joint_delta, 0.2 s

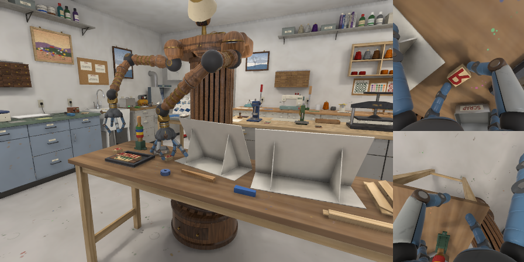R joints 91 100 -134 115 80 -46 -126, 392 -610 908, 0 0 -100, -86 51 0, 58, tips 0 -39 179, 147 0 157, 0 39 179, -146 0 157. L joints 10 85 -130 102 76 -58 -88, 506 -15 828, -2 10 -99, 99 -12 -3, 61, tips 0 41 179, 146 0 158, 0 -40 179, -146 0 157. Torso joints 455. Base. Camera 1493 707 1236, -87 -46 -20, -47 88 0

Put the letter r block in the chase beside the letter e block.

R500499499499501500499501i500500500m500500500r499500500 L499497498499494501504499t500500500i500500500m500500500r500500500 B500500500
